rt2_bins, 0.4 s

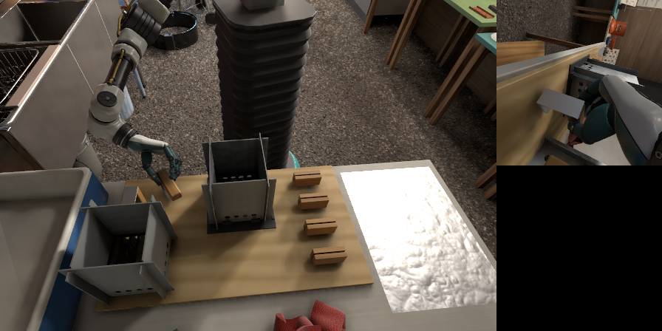R 450 -463 87, 82 5 -57, -13 99 -10, 25, tips 15 27 124, 21 66 126, 4 67 125, -12 60 122, -28 62 109. Base. Camera 955 -403 710, -59 22 -78, 35 94 0

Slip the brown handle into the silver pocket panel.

0 127 128 155 128 128 128 229 128 128 128 128 128 128 128 128 128 128 128 128 128 128 128 128 128 128
